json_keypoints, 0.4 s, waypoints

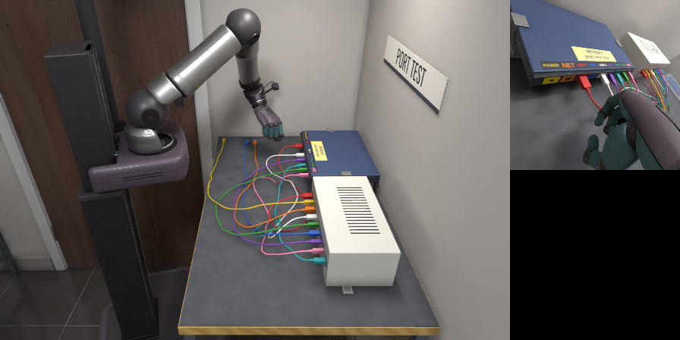R 487 187 65, 2 -2 -100, 38 -93 2, 6, tips 18 32 106, 18 63 108, 6 43 74, -10 40 66, -21 39 60. Base. Camera 104 -1018 710, 21 82 -52, 97 -26 -1
{"arm": {"points": [484.9, 188.7, 185.0, 481.9, 198.9, 64.7, 491.8, 174.6, 65.3], "thumb": [17.6, 31.8, 106.0], "index": [17.7, 62.8, 107.9], "middle": [6.4, 43.3, 74.4], "ring": [-10.1, 39.9, 65.9], "little": [-21.1, 39.4, 59.7]}, "base": [0.0, 0.0, 0.000]}

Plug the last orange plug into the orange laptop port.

{"arm": {"points": [456.9, 219.5, 167.9, 447.7, 227.3, 47.8, 468.0, 210.5, 48.0], "thumb": [17.8, 31.2, 106.1], "index": [17.6, 62.4, 107.7], "middle": [6.4, 43.4, 74.1], "ring": [-10.2, 39.9, 65.9], "little": [-21.6, 39.3, 60.0]}, "base": [0.2, 0.0, 0.000]}
